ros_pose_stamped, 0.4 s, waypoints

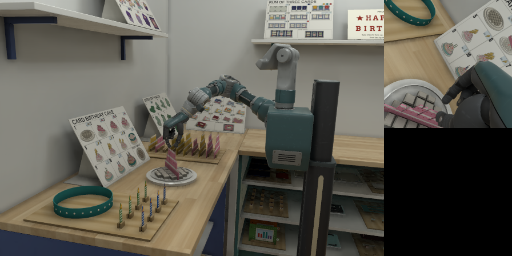R 493 41 153, 3 0 -100, 86 50 3, 4, tips 15 33 125, 16 61 126, 6 44 74, -10 40 66, -22 39 59. Base. Camera 84 1333 504, 24 -95 -20, -97 -25 2
pose: {position: {x: 0.4927, y: 0.0414, z: 0.1525}, orientation: {x: 0.499, y: 0.866, z: 0.010, w: 0.013}}
gripper: {position: 0.0043}
thumb: {thumb_x: 0.0150, thumb_y: 0.0328, thumb_z: 0.1246}
index: {index_x: 0.0157, index_y: 0.0607, index_z: 0.1257}
middle: {middle_x: 0.0064, middle_y: 0.0436, middle_z: 0.0741}
ring: {ring_x: -0.0101, ring_y: 0.0399, ring_z: 0.0660}
little: {little_x: -0.0218, little_y: 0.0391, little_z: 0.0592}
base: {forward: 0.0000, left: 0.0000, turn_left: 0.000}

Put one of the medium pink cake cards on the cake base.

pose: {position: {x: 0.4588, y: -0.1099, z: 0.1530}, orientation: {x: 0.601, y: 0.799, z: 0.014, w: 0.016}}
gripper: {position: 0.0118}
thumb: {thumb_x: 0.0150, thumb_y: 0.0278, thumb_z: 0.1246}
index: {index_x: 0.0147, index_y: 0.0657, index_z: 0.1257}
middle: {middle_x: 0.0064, middle_y: 0.0437, middle_z: 0.0739}
ring: {ring_x: -0.0102, ring_y: 0.0400, ring_z: 0.0658}
little: {little_x: -0.0210, little_y: 0.0391, little_z: 0.0589}
base: {forward: -0.0001, left: 0.0000, turn_left: 0.000}
